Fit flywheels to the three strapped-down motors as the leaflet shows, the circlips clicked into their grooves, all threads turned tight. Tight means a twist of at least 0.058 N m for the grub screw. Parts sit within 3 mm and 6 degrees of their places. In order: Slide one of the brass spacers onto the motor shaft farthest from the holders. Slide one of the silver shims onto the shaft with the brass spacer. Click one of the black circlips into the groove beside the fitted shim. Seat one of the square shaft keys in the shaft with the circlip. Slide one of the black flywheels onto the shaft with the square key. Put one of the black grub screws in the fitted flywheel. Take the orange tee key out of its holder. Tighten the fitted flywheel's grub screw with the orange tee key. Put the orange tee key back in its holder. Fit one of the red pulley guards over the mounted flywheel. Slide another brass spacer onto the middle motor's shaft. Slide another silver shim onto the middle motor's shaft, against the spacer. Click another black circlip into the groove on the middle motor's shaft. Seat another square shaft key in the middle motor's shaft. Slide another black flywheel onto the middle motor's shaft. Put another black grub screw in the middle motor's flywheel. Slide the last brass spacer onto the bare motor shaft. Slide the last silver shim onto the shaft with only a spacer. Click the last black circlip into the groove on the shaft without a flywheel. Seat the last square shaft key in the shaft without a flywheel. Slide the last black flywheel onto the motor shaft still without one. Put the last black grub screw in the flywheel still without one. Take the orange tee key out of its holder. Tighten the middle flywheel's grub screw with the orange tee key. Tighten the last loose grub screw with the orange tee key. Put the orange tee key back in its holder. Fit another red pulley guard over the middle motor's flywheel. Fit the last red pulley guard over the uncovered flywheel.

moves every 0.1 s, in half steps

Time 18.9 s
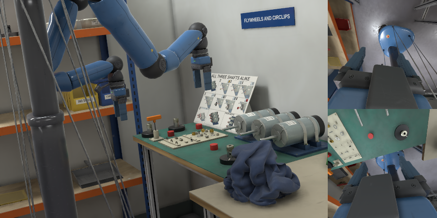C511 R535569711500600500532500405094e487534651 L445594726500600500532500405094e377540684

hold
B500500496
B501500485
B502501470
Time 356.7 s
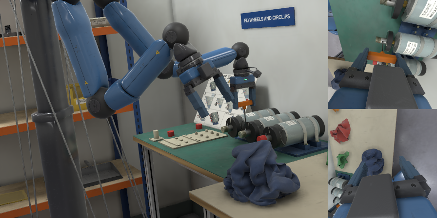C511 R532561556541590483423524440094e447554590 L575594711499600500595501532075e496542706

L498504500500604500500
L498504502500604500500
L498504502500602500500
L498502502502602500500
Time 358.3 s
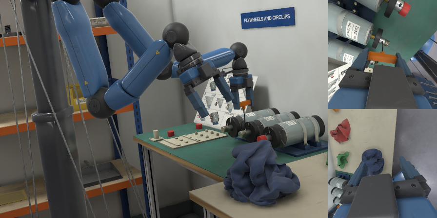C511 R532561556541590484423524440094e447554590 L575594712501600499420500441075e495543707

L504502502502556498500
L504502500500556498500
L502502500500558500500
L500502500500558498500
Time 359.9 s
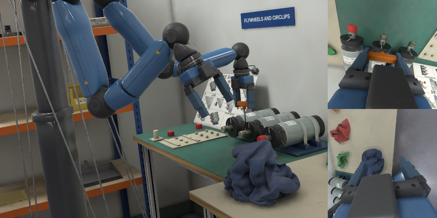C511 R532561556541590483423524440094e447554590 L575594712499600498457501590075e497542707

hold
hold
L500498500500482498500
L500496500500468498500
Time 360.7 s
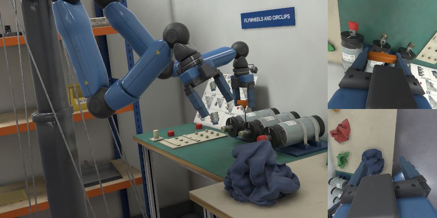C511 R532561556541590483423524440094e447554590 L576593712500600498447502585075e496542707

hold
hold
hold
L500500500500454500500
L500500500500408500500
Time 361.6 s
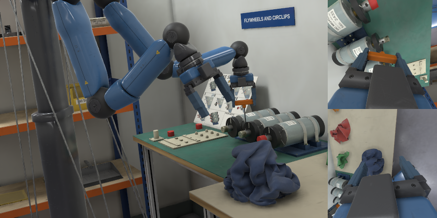C511 R532561556541590483423524440094e447554590 L575593712501600499400501505075e495543707

L500498500498394500500
L500498500500394502500
L498500498500394502500
L498500498500402500500
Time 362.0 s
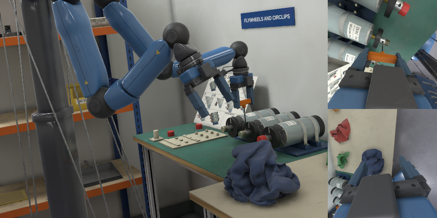C511 R532561556541590483423524440094e447554590 L575593712501600499428501430075e495543707

L498504500500438500500
L500508500
L500506500
L500500500498500500500
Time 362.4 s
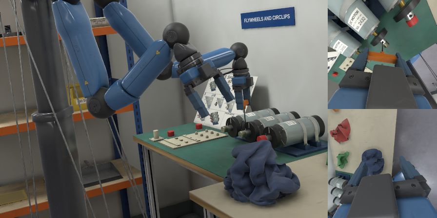C511 R532561556541590483423524440094e447554590 L575594712501600500450501414075e495543707

hold
hold
hold
L500502500502524500500
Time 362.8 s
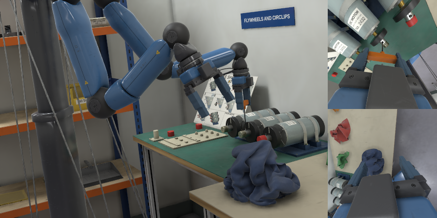C511 R532561556541590483423524440094e447554590 L575594712501600499448500415075e495543707

L500502502502548498500
L500500502500556498500
L500500502500558500500
L502500500502558500500
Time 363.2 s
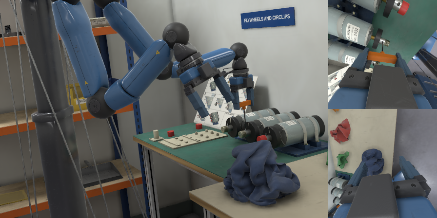C511 R532561556541590483423524440094e447554590 L575594712501600499416500445075e495543707

L502500500502556498500
L500500500500556498500
L500500502500556498500
L500500500500556500500
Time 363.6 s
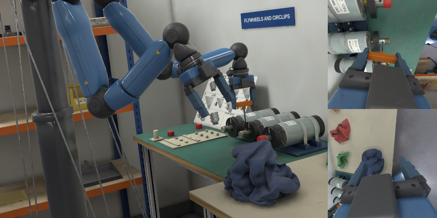C511 R532561556541590483423524440094e447554590 L575594712501600498401501486075e495543707

L502500500502556500500
L502500500502556498500
L500500500500556498500
L500500500500558498500
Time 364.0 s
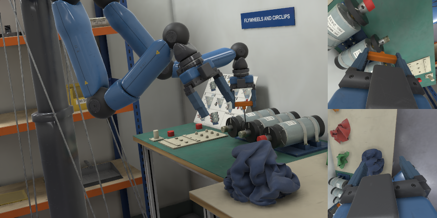C511 R532561556541590483423524440094e447554590 L575594712501600498404501530075e496542707

L502500500500558498500
L502500500500556498500
L502500500500556498500
L502500500500556498500
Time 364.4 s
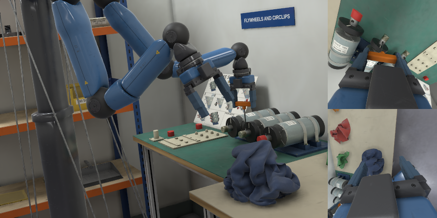C511 R532561556541590483423524440094e447554590 L575594712500600498426501568075e496542707

L502500500500556498500
L500500498500558498500
L500500498500554498500
L500500500500532498500
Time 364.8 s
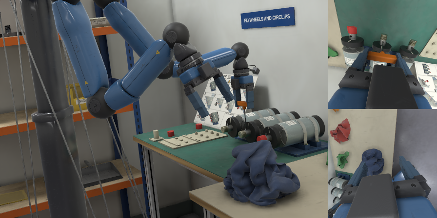C511 R532561556541590483423524440094e447554590 L575594712500600498459502591075e496542707

hold
L502500500
hold
L502500500500498500500
L500498500500482500500
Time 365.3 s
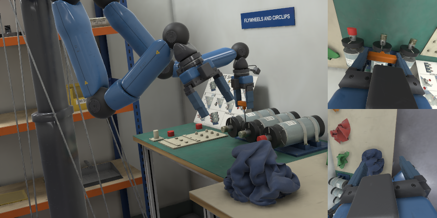C511 R532561556541590483423524440094e447554590 L576594712499600498460502592075e497542707

L500496500500470498500
L500496500500478500500
L500494500
L498492500
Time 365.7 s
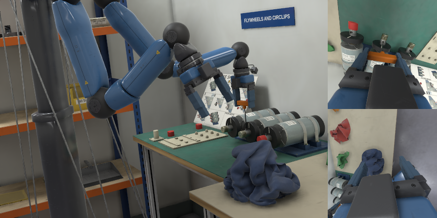C511 R532561556541590483423524440094e447554590 L576593712500600498447502585075e496542707

L498492500
L500496500
hold
hold
hold
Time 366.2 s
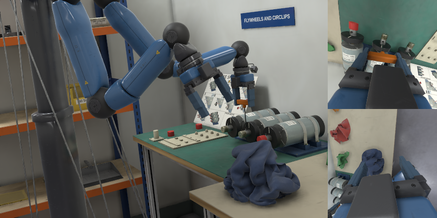C511 R532561556541590483423524440094e447554590 L576592712500600498447502585075e496542707

L498500500500452500500
L498500502500404500500
L498500502500390500500
L500500500500390500500
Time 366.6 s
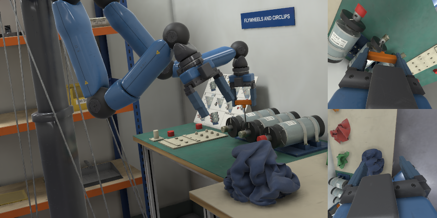C511 R532561556541590483423524440094e447554590 L575592712501600498409502542075e496542707

L500500500498388502500
L498498500498388502500
L498498500500388500500
L498500500500388500500
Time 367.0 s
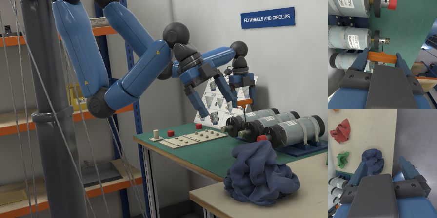C511 R532561556541590483423524440094e447554590 L575592712502600499409501458075e495543707

L498500500498388502500
L498498500498388502500
L500498500500388502500
L500500498500388500500
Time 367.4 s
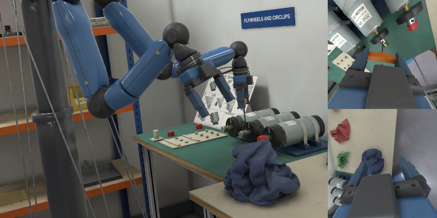C511 R532561556541590483423524440094e447554590 L575592712501600500473500404075e495543707

L500500498500388500500
L498498498498388500500
L498498498498388500500
L500500500498388502500
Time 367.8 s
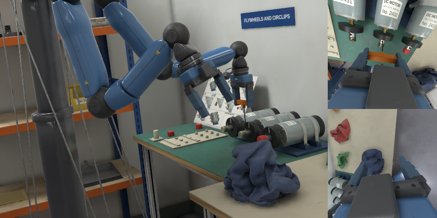C511 R532561556541590483423524440094e447554590 L575593711501600500556500417075e495543706

L500498500500388502500
L500498500500388500500
L500500498500388500500
L500500500498388500500
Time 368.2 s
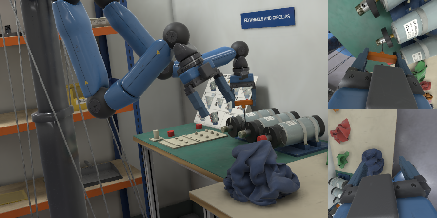C511 R532561556541590483423524440094e447554590 L575593711500600500599500490075e496542706

L502498500498390500500
L502498500500388502500
L500500500500388502500
L500500500500396500500
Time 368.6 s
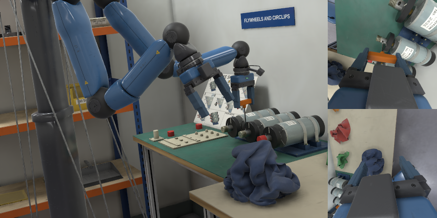C511 R532561556541590483423524440094e447554590 L575593711499600499573501569075e497542707

L500504500500436500500
L500508500500478500500
L500506500
hold
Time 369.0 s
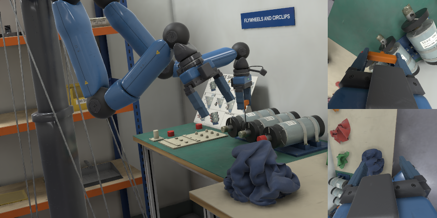C511 R532561556541590483423524440094e447554590 L576594711499600499550501587075e497542707

hold
L498500500500528500500
L498502500500554500500
L498502500500562500500
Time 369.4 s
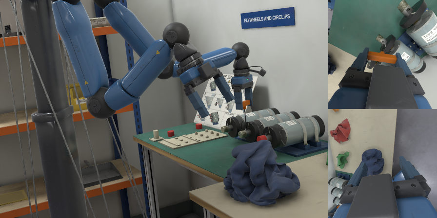C511 R532561556541590483423524440094e447554590 L576594711499600499567501574075e496542707

L498502500500562500500
L500502500500562500500
L500502500500562500500
L498502500500562500500
